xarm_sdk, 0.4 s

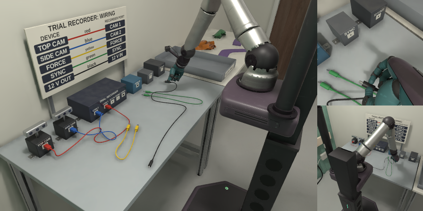R 540 -176 875, 23 47 -85, 40 -84 -36, 1, tips 18 34 107, 18 56 109, 7 45 63, -10 43 56, -22 42 51. Base. Camera -41 916 1502, 42 -73 -54, -85 -52 3
arm.set_servo_cartesian([539.8, -176.1, 874.6, -157.0, -22.2, 16.1])
arm.set_gripper_position(8)
arm.move_thumb(18.2, 34.3, 106.7)
arm.move_index(18.5, 55.9, 108.7)
arm.move_middle(6.6, 44.6, 63.1)
arm.move_ring(-10.3, 43.0, 55.8)
arm.move_little(-22.1, 41.6, 50.8)
base.move(0.0, 0.0, 0.0)

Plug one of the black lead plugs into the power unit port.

arm.set_servo_cartesian([591.2, -285.3, 864.8, -154.7, -21.3, -1.4])
arm.set_gripper_position(2)
arm.move_thumb(19.5, 42.5, 102.3)
arm.move_index(20.4, 47.7, 103.4)
arm.move_ring(-10.4, 43.2, 55.4)
arm.move_little(-21.6, 41.9, 51.5)
base.move(0.0, 0.1, 0.0)
